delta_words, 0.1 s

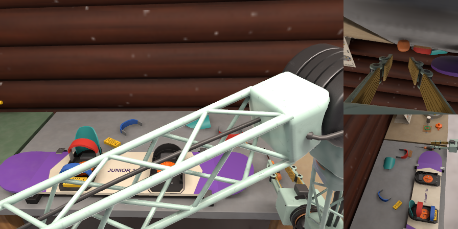R 387 652 687, 8 12 99, -100 0 8, 50. Camera 717, -2 51 86, 100 3 0

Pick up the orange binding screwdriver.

R left 1 tipaway 0
